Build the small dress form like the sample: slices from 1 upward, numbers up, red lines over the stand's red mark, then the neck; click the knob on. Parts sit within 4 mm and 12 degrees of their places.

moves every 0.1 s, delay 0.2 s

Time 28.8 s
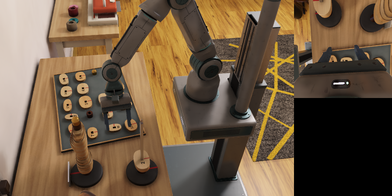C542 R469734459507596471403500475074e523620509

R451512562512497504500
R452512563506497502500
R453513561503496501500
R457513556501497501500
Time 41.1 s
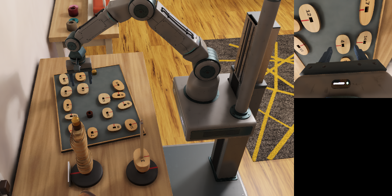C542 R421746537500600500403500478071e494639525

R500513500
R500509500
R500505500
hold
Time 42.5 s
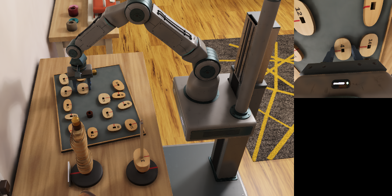C542 R421754537500600500402500479053e491642525

R516442479
R524437468
R530439461
R533444456
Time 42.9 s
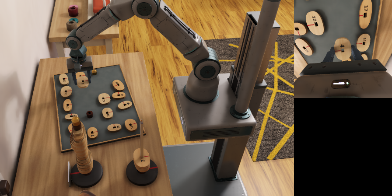C542 R424738533500600500402499479053e500633523

R535446453
R537450451
R539452449
R540455447
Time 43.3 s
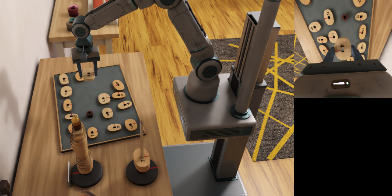C542 R437714516499600500402499479053e519621517

R540458445
R541462444
R543466442
R544472441
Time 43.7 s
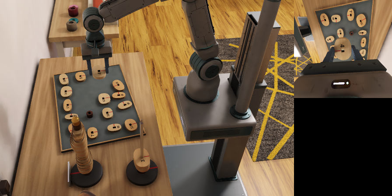C542 R453696494499600500402499479053e536614515

R545478440
R546486438
R547493438
R543498442500499500500
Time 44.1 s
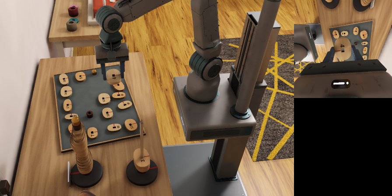C542 R470684471500600500402500479053e546612515

R537500450
R527500463
R518500476
R508500489
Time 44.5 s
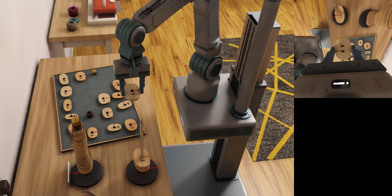C542 R488682447499600500402500478053e548612511

hold
hold
hold
hold
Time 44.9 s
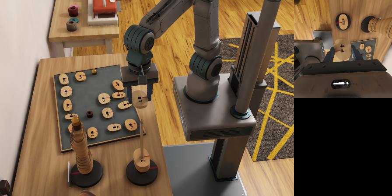C542 R493682440500600500402500478053e548612509

hold
hold
R499499500
hold
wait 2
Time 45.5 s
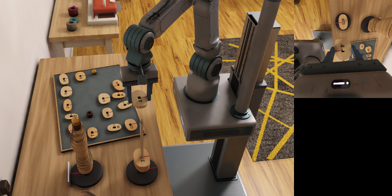C542 R492682440500600500402500478053e548612509

R502500488
R503500475
R504502460
R505503455
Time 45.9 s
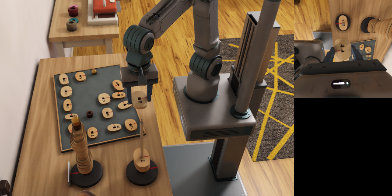C542 R493682438500600500402500478053e547613508

R505506463
R503510478
R501512492
R500513498
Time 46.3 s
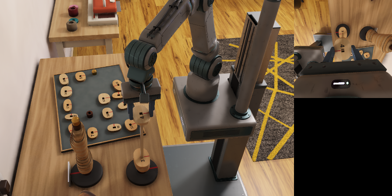C542 R494684422500600500402500478053e541616498

R500514500498500499500
R500516501494500498500
R501521500484500496500
R502527499474500494500
